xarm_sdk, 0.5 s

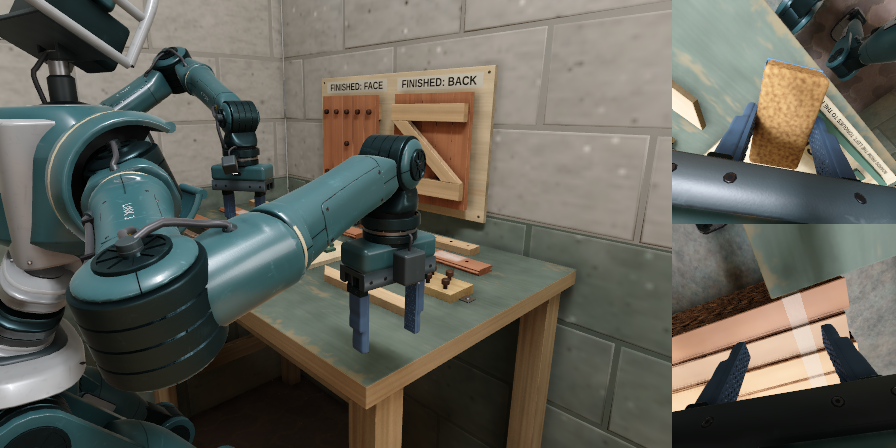R 252 -477 90, 0 0 -100, 99 -11 0, 73. L 303 -48 132, 1 0 -100, -55 83 0, 51. Base. Camera -124 -816 361, 63 73 -26, 76 -66 -1
right.set_servo_cartesian([251.6, -477.0, 89.7, -179.9, 0.3, 83.6])
right.set_gripper_position(564)
left.set_servo_cartesian([303.0, -48.3, 131.7, -179.9, 0.6, -146.6])
left.set_gripper_position(393)
base.move(0.0, 0.0, 0.0)

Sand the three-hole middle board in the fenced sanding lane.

right.set_servo_cartesian([251.7, -476.8, 89.9, -179.8, 0.3, 83.6])
left.set_servo_cartesian([303.5, -47.9, 131.8, -179.9, 0.6, -146.6])
left.set_gripper_position(318)
base.move(10.2, 7.9, 8.4)
